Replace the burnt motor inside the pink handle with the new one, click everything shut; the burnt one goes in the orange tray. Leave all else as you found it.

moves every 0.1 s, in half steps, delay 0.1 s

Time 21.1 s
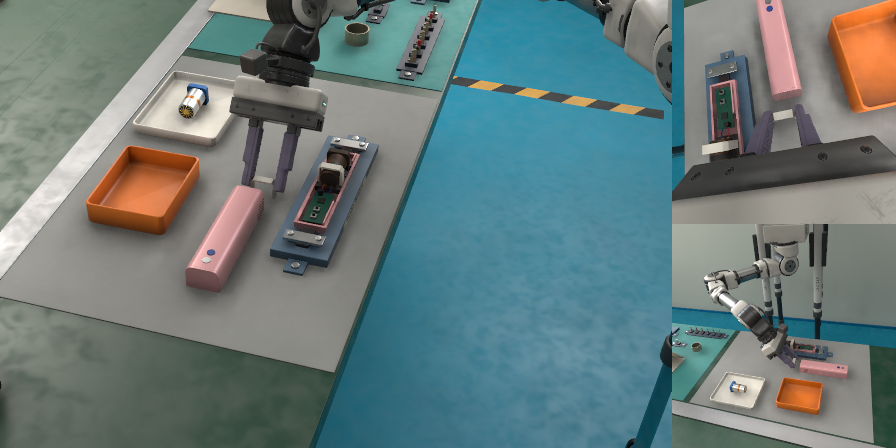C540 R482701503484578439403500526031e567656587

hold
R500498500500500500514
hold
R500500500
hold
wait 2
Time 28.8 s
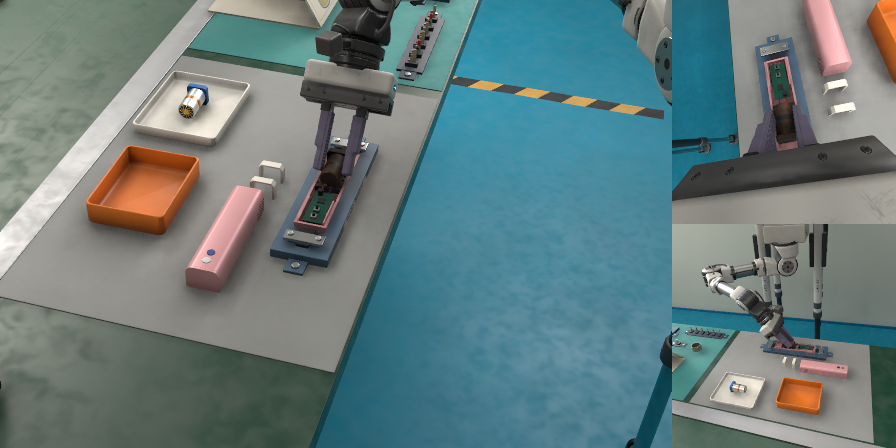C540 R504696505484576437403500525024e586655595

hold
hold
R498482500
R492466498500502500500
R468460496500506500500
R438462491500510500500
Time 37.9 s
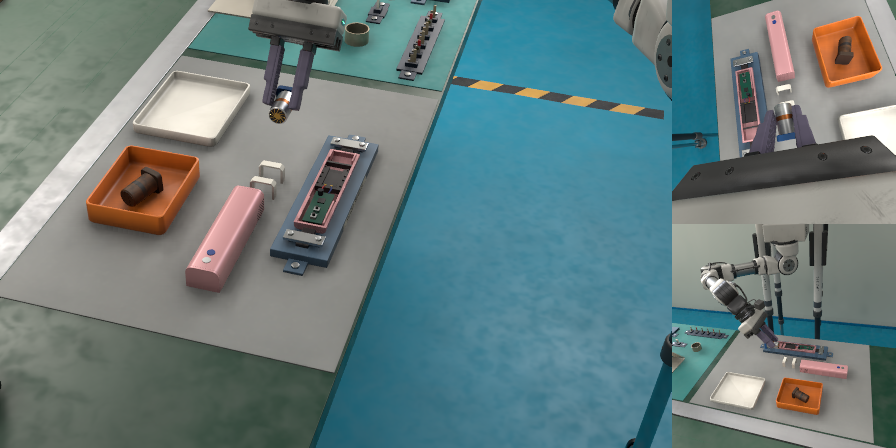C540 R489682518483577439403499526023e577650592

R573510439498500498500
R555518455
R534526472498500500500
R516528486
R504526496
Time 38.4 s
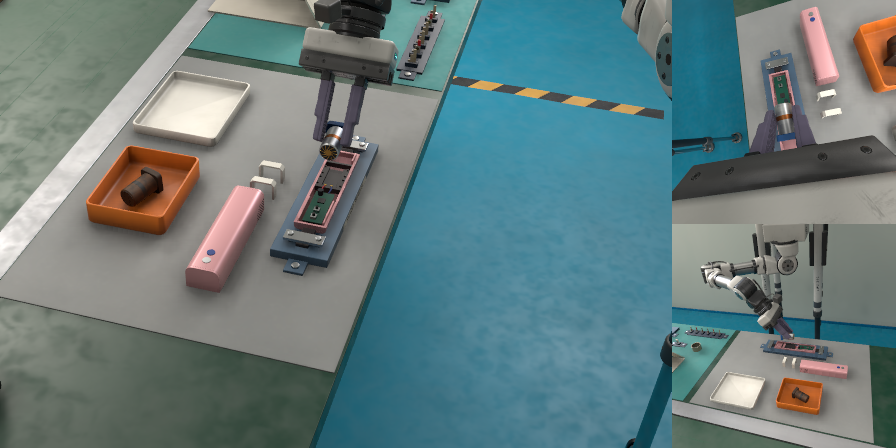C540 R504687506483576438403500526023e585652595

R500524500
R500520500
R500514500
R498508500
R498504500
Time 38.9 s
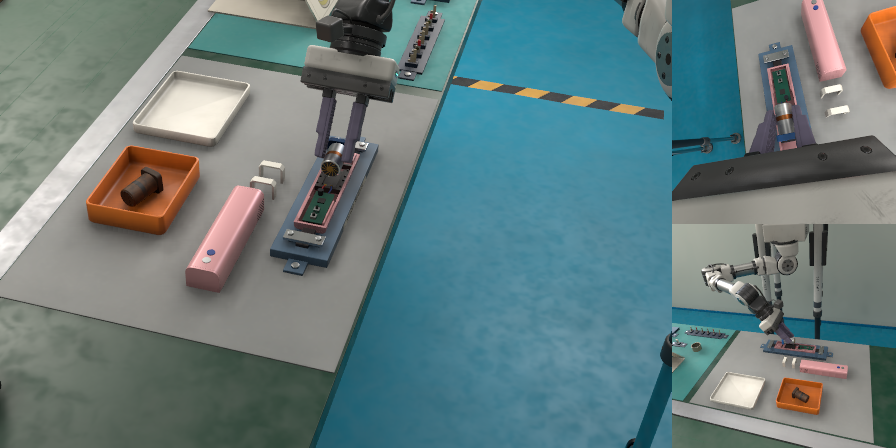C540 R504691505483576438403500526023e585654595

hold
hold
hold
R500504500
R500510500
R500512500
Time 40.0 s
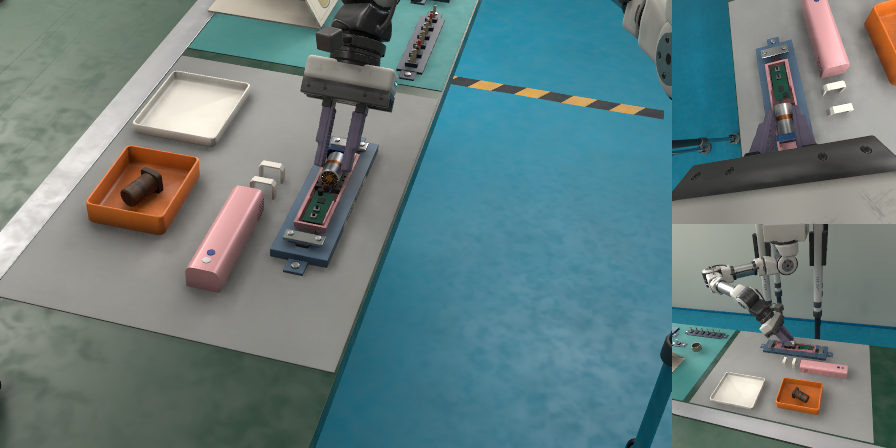C540 R504695505483576438403500526023e586655595

R500502500
hold
hold
R500500500500500500515
hold
hold
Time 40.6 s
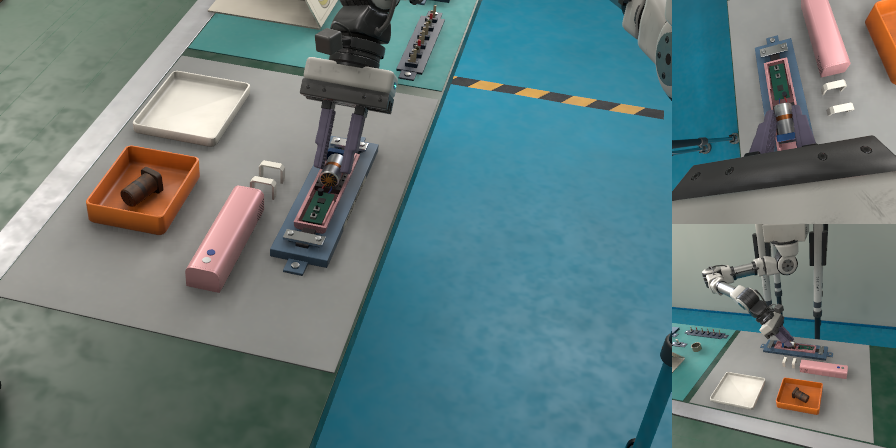C540 R504695505483576438403500526024e586656595

hold
hold
hold
hold
hold
R500484500
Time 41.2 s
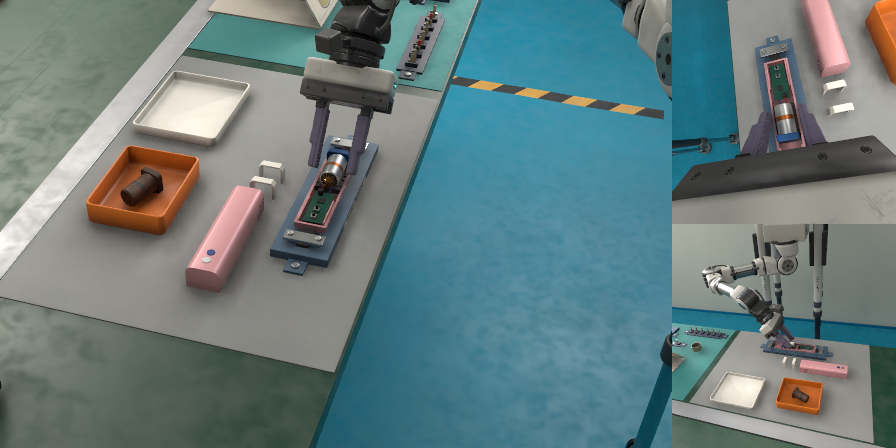C540 R504695505483576438403500526038e586656595

R498470500
R490466502
R474470506500500500507
R450480515
R430492521502500498500
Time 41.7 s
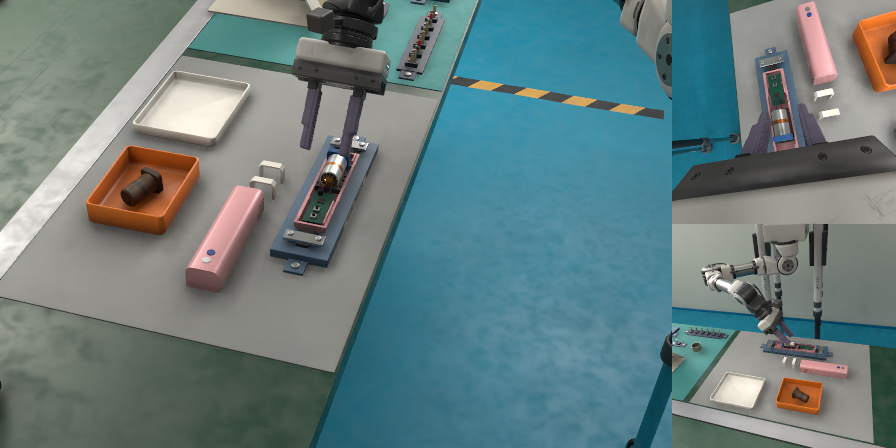C540 R500688507483577438403500526038e583653594

R426510521
R436524517502500500500
R460534512502500500500
R482536506
R496524502
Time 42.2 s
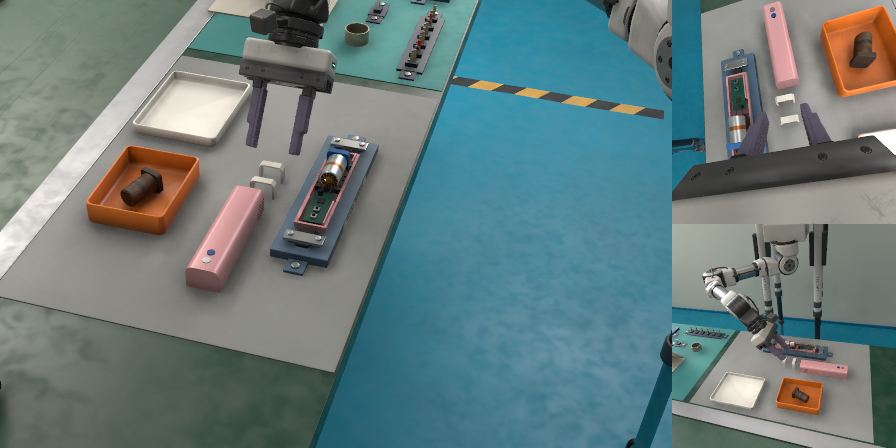C540 R485693511485578439403501525045e572654590

hold
hold
hold
R498516500
R498530500
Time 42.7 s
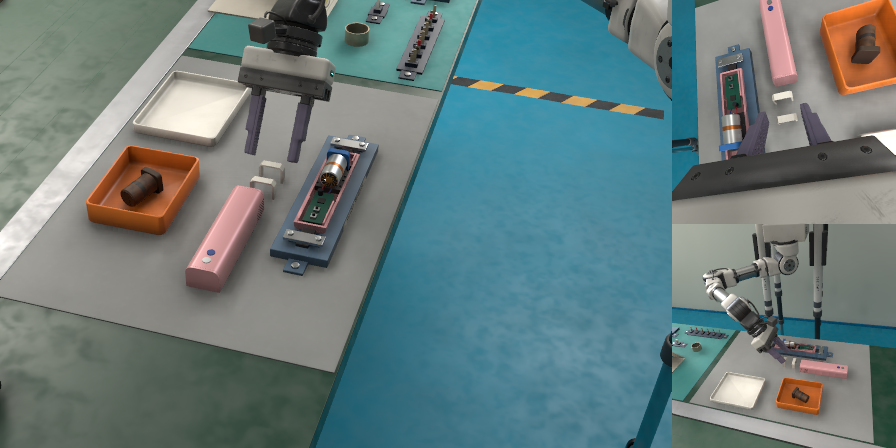C540 R484695511484578439403501525045e572656590

R500530500
R500522500
hold
hold
R500500500500500500476
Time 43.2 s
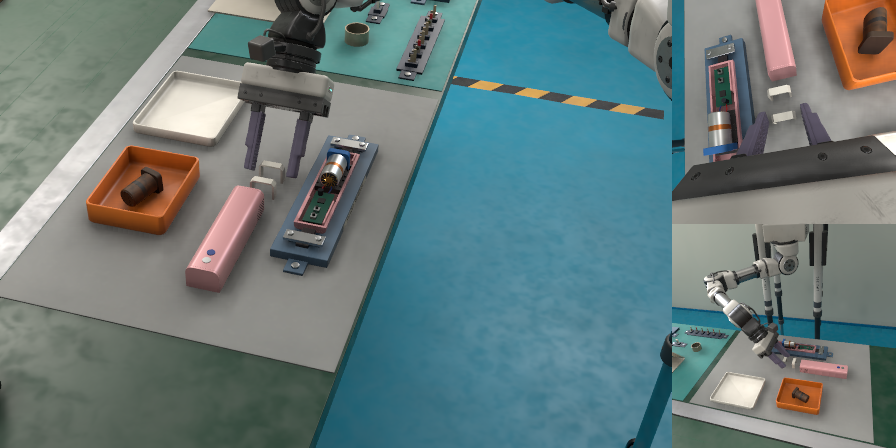C540 R484701511485578439403501525045e572659589

hold
hold
hold
hold
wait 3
R502478500
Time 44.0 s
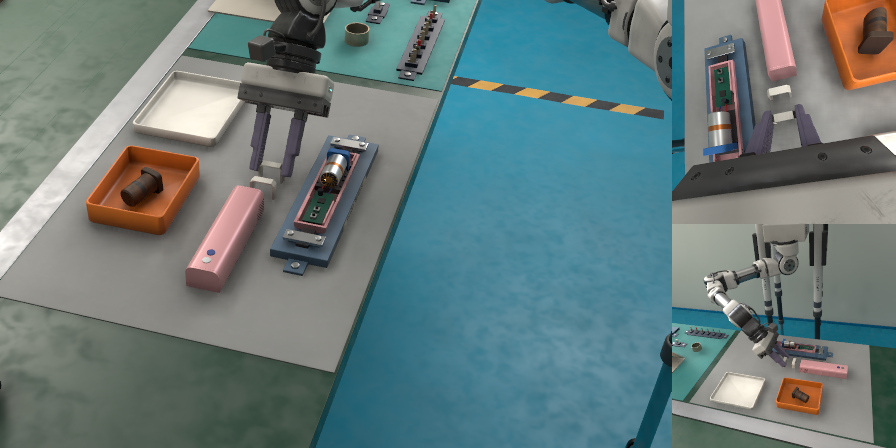C540 R484701511485578439403501525031e572659589

R508454498
R528436488
R552434477
R572452467e540460516
R580478465e544476517
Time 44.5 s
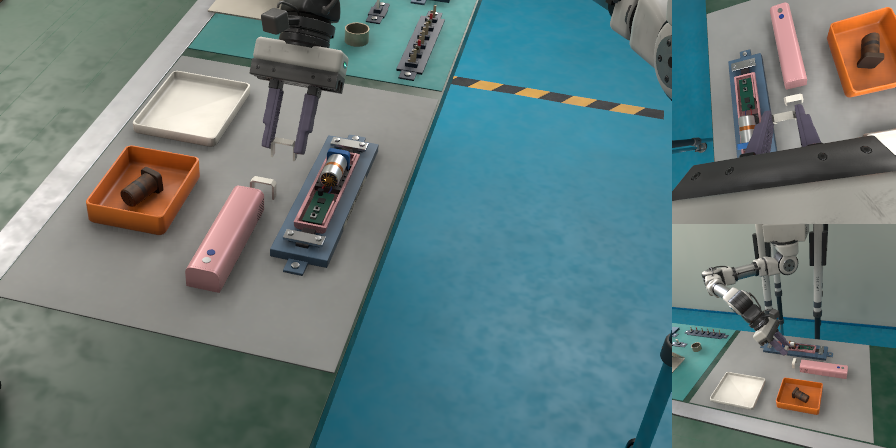C540 R492688508484578439403500526031e578650592

R560508475
R532524486
R512524494
R504508498
hold
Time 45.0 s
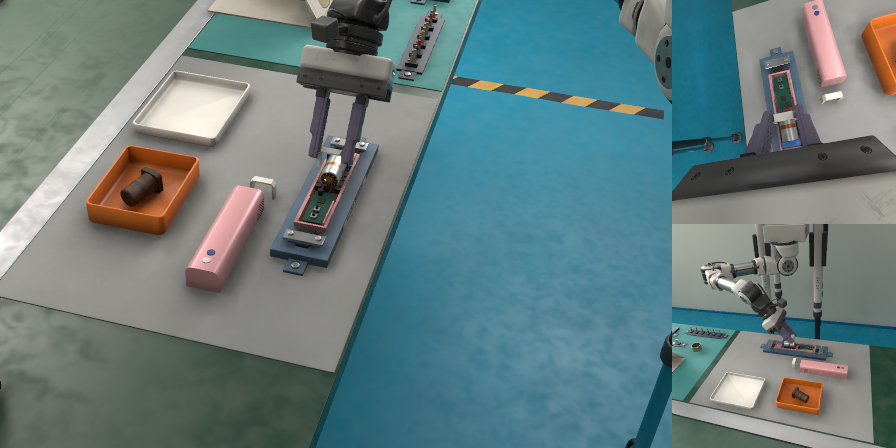C540 R503690503484578439403501526031e582651594

hold
R498510502
R498518502
R500522500
R500522500
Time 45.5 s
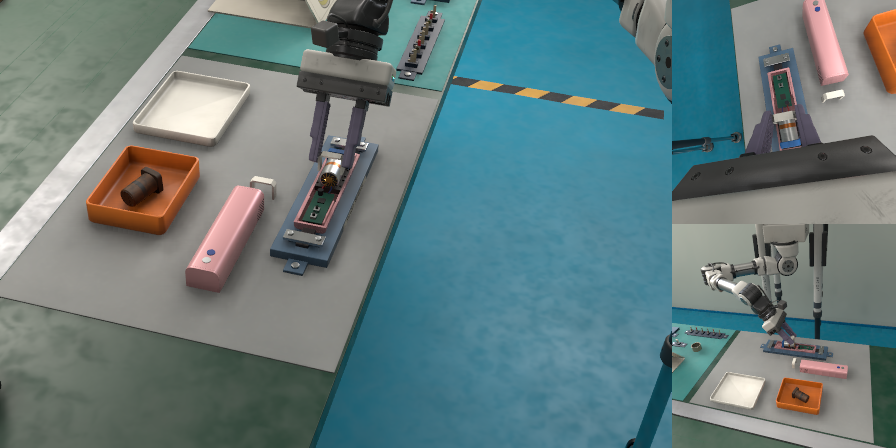C540 R503692503484578439403501525031e583652594

R500520500
R500520500
R500518500
R500522500
R500516500
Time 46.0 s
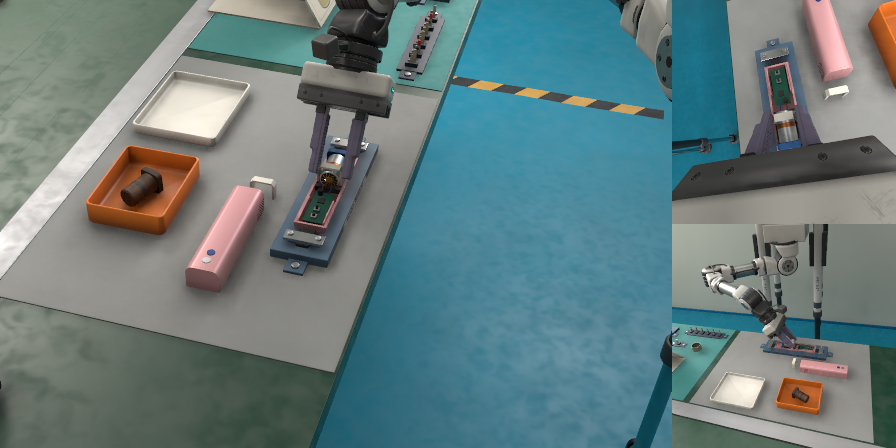C540 R503695503484577439403500526031e583654594

R500508500
R500502500
R500496500
hold
hold
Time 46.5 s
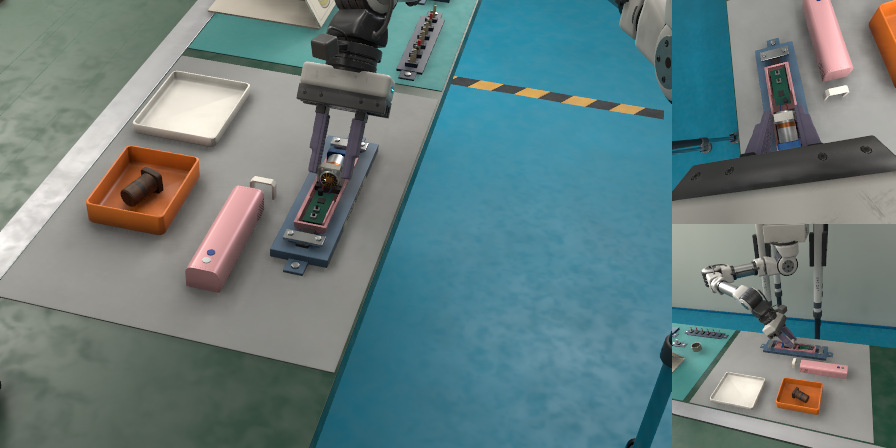C540 R503695503484578439403500525031e583654594

R500500500
hold
hold
hold
R500500500500500500514
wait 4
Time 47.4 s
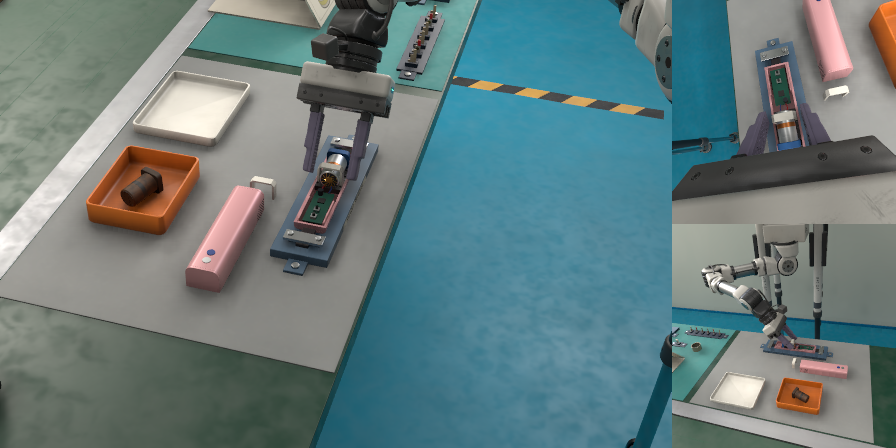C540 R503695503484578439403500525045e583654594

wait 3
R500482500
R498464500
R488462500
R472470500
R446482499
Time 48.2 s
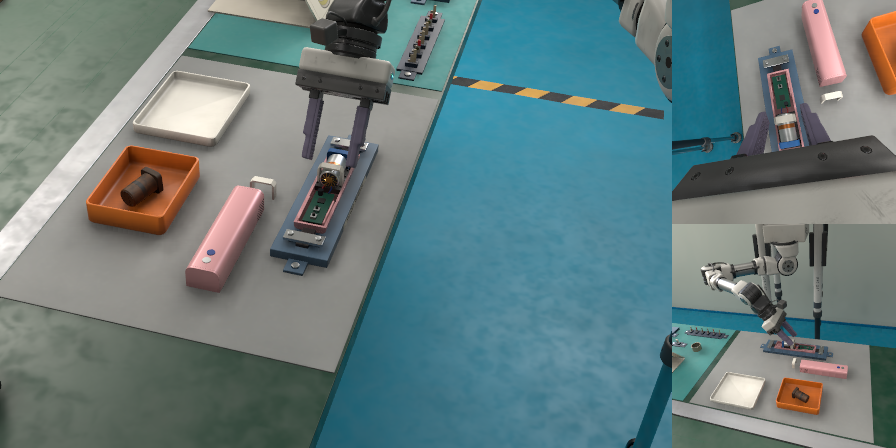C540 R502690503484578439403500525045e582651594

R426492497
R422510499
R430526499
R456536499
R480538500
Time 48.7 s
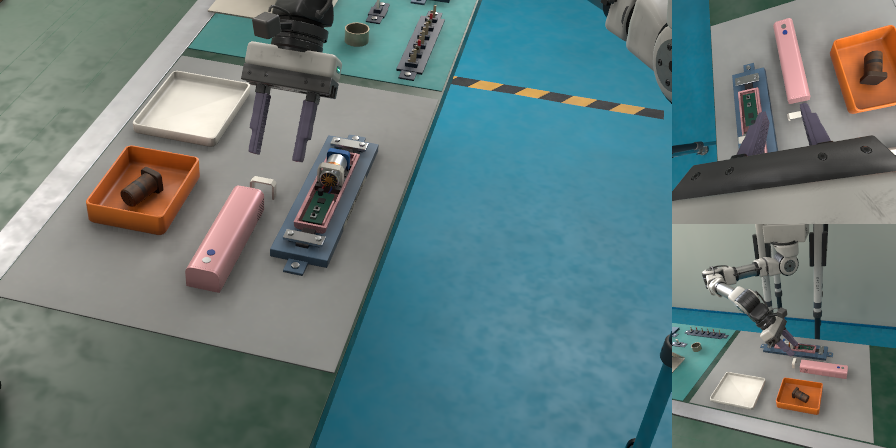C540 R483691503485578439403501525045e567653587

R496524500
R500508502
R500502502
hold
R500504500
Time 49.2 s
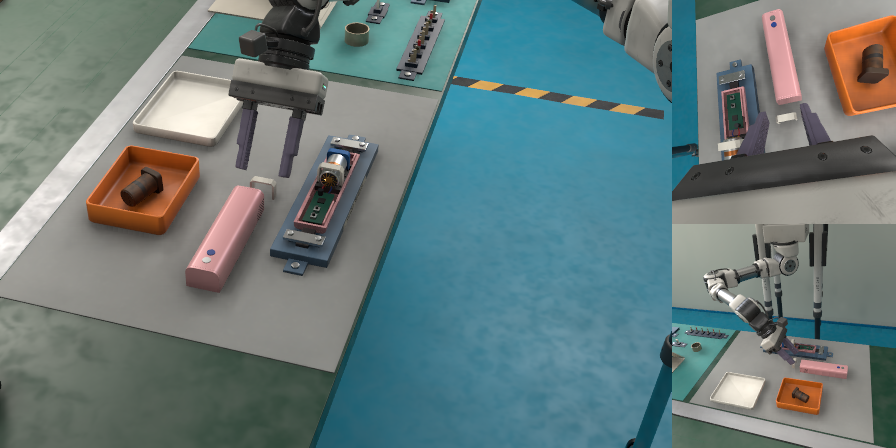C540 R482695503484578439403501525045e567654587

R500516500
R500528500
R500528500
R500520500
R500510500
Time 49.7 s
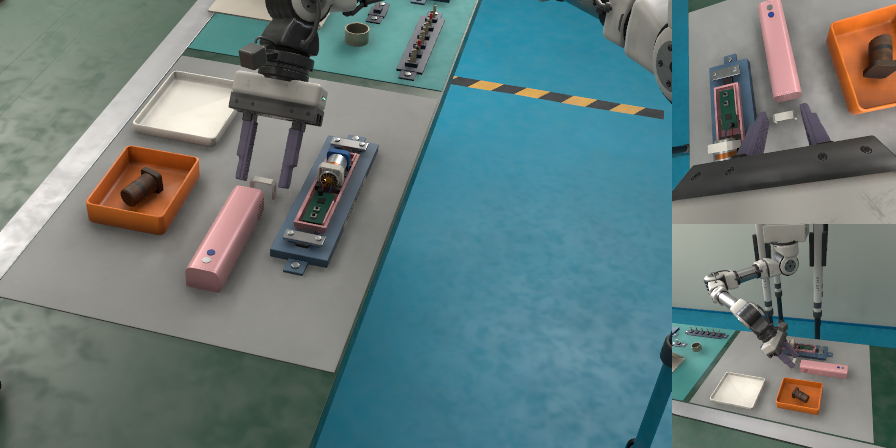C540 R482700503485578439403501525045e567657587

R500504500
hold
R500500500502500500476
hold
hold
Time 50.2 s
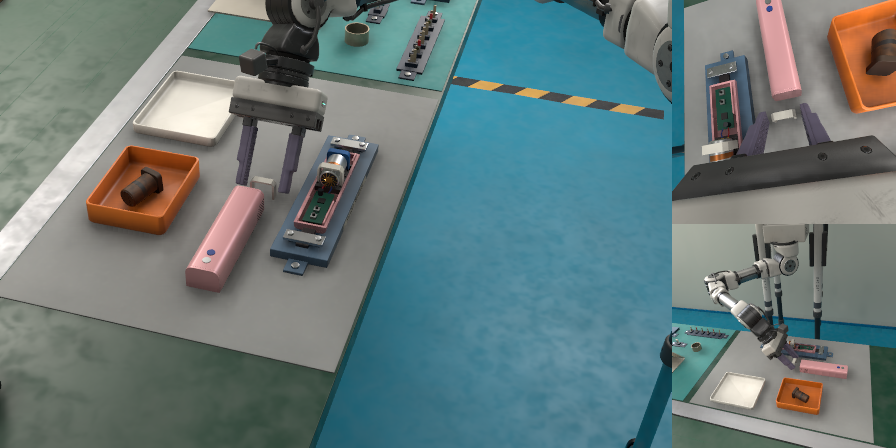C540 R482701503484578439403500525045e567657587

hold
hold
hold
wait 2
R500484500
R504466500
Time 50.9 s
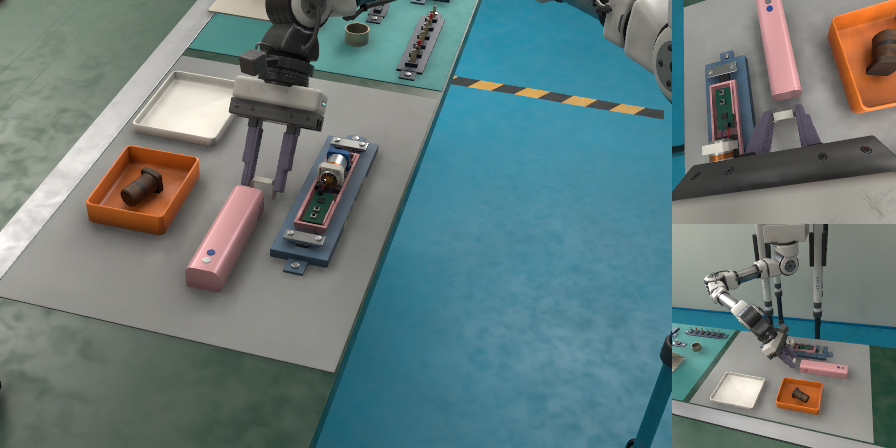C540 R482700503484578439403500525031e567656587

R520446504
R536436508
R558446515
R574462519
R578484521
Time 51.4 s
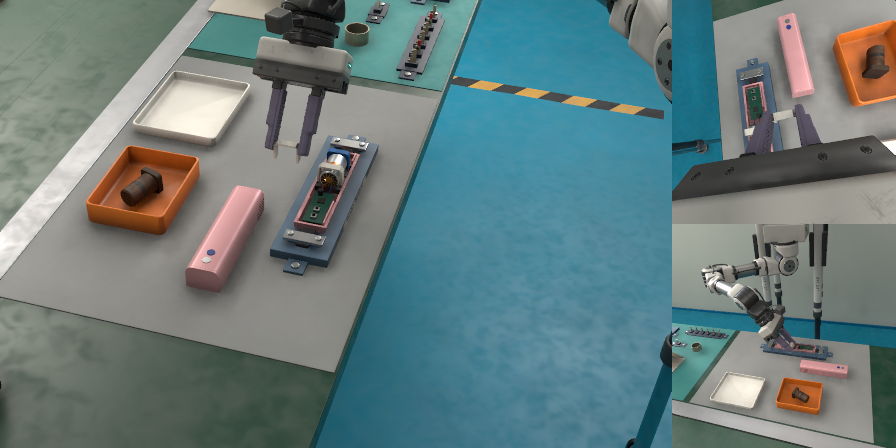C540 R492687505484578440403500526031e573650590

R570502519
R548518513
R524526506
R508520502
hold
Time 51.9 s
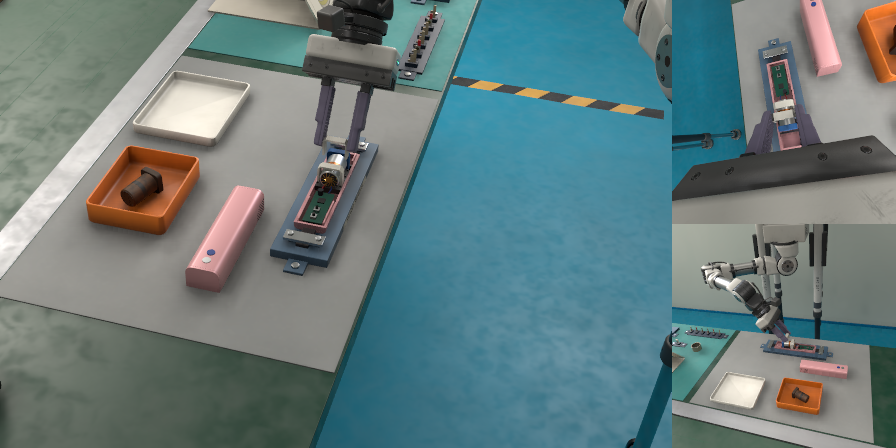C540 R505690509484578439403500525031e587652595

hold
hold
R498510500
R498518500
R500522500
R500520500
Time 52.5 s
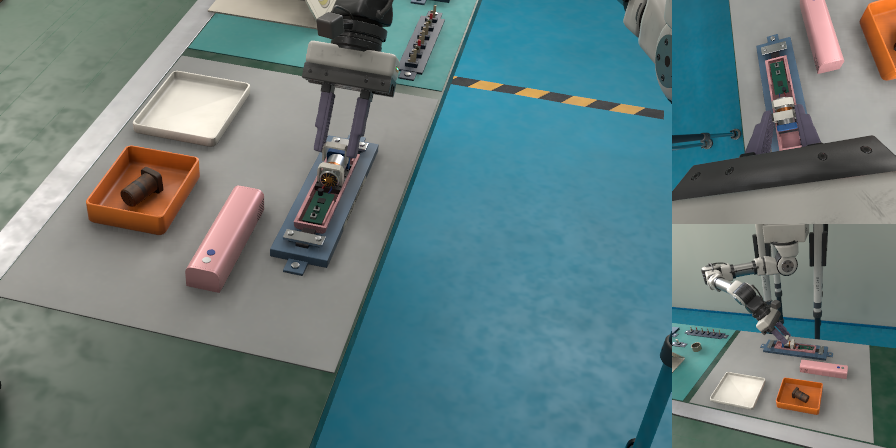C540 R504692509484578439403500525031e587653595

R500520500
R500520500
R500520500
R500522500
R500516500
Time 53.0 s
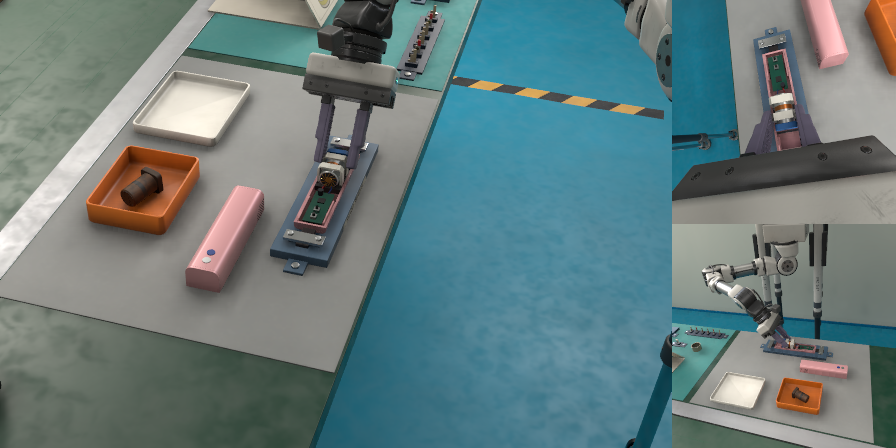C540 R504695509484578439403500525031e587656596

R500508500
R500502500
R500496500
hold
hold
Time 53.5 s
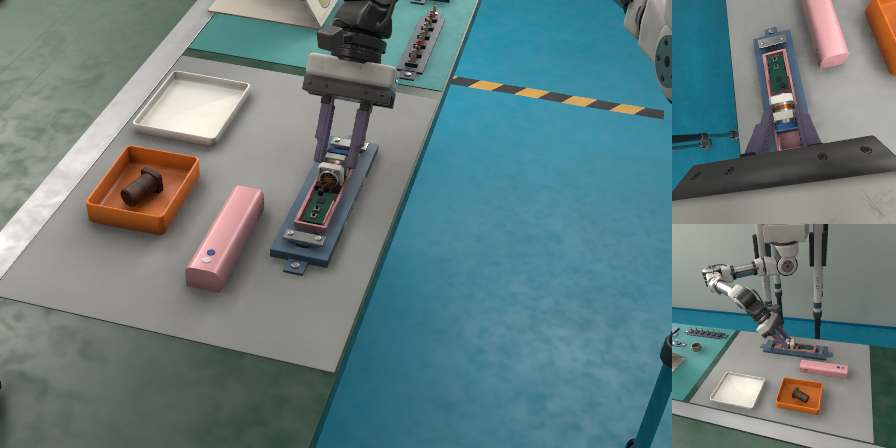C540 R504695509484578439403500525031e587655596

R500500500
hold
hold
hold
R500500500500500500514
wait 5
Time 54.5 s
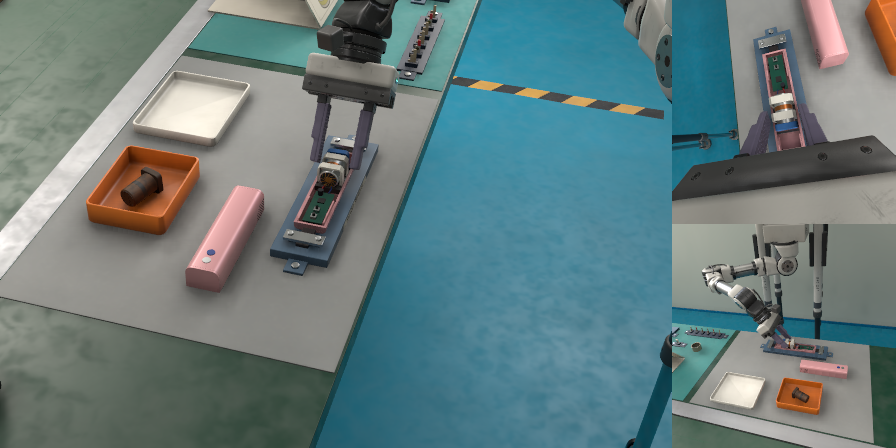C540 R504695509484578439403500525045e587655596

hold
hold
R500480500
R498464498
R486462486
R472472472500500500513
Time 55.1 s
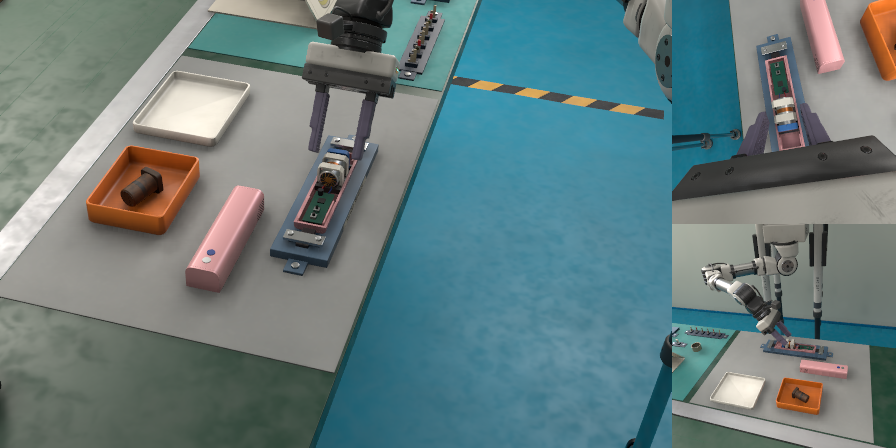C540 R503690508484578439403500525045e585652595

R455482453498500500500
R441488439
R433494433
R431498431500500502500
R431502431498500502500
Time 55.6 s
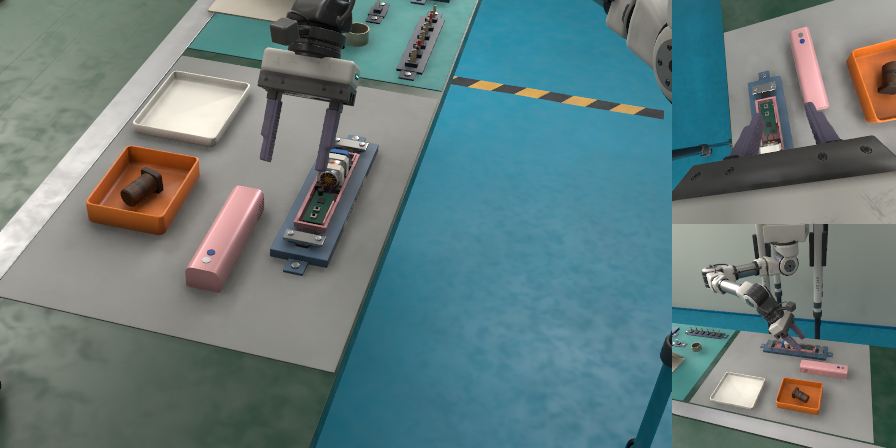C540 R490687494485578439403501525058e570649588

R433506433
R437514437
R447520445
R464528466498500502500
R484530486
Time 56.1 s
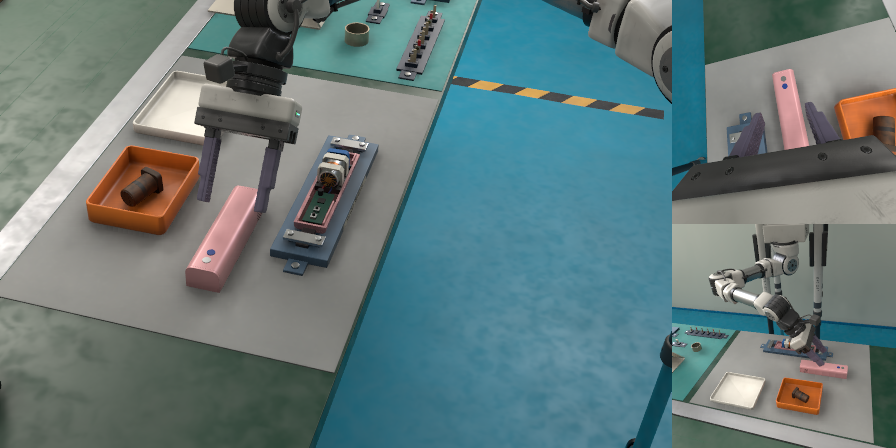C540 R473692477485577438403501525058e549650573

R496520498
hold
R500502500
hold
R500504500
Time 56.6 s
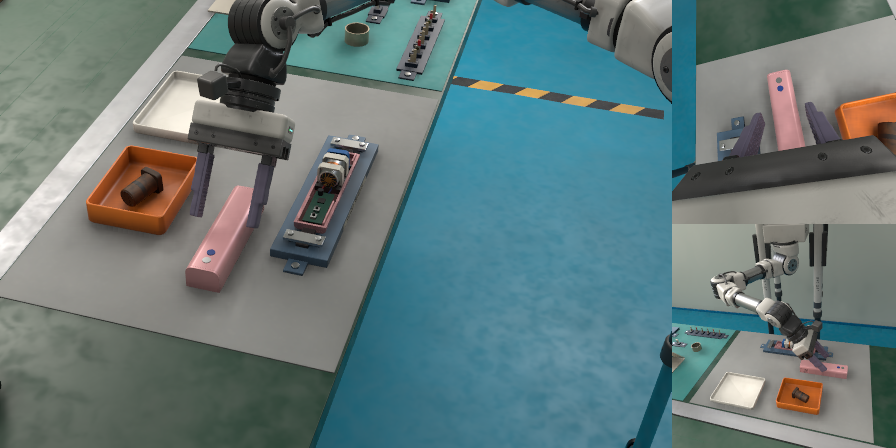C540 R473694477484577438403500525058e549652573

R500518500
R500536500
R500536500
R500526500
R500512500
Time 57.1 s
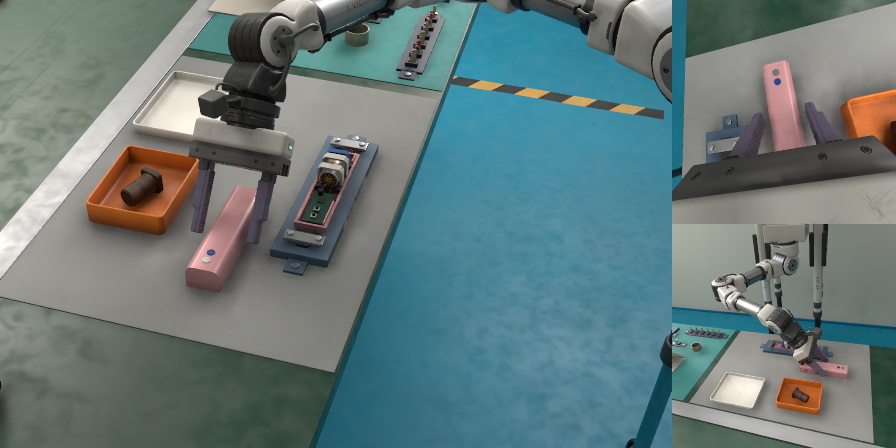C540 R473701477484577438403500525058e549655573

hold
hold
R500500502500500500471
hold
R500500500
hold
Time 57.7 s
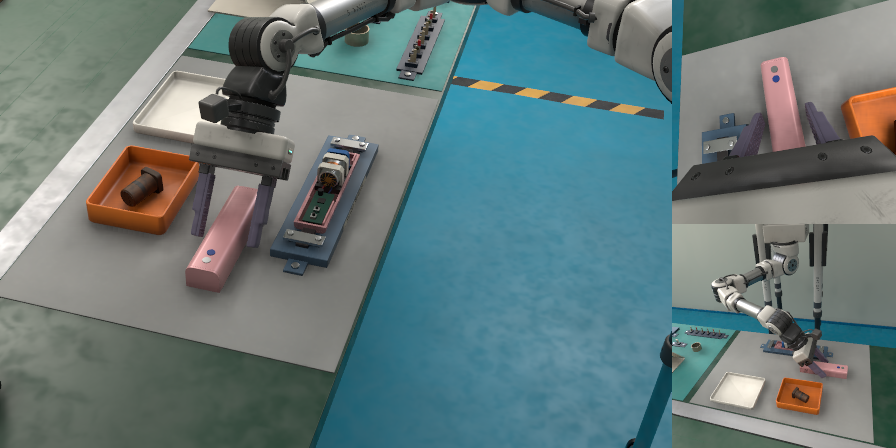C540 R473702477484577438403500525052e549656573

hold
hold
hold
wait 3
R500482500
R504464504
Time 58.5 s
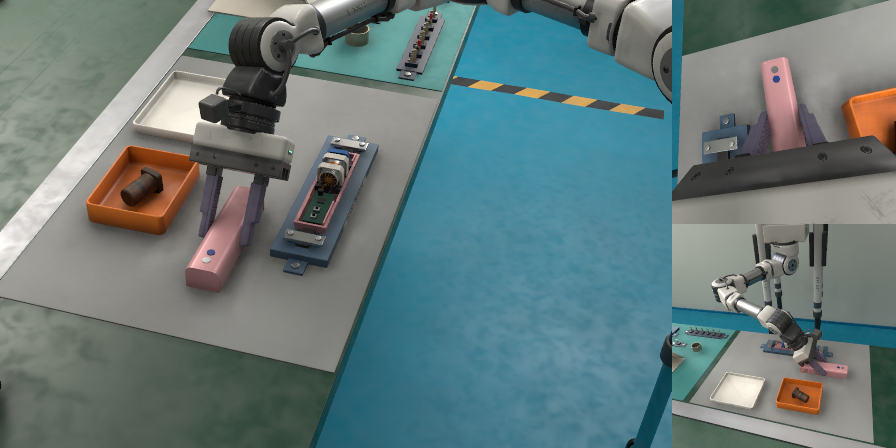C540 R473701477484577438403500525039e549656573

R522446516
R540440530
R555448543
R565462551
R571476557500500498500
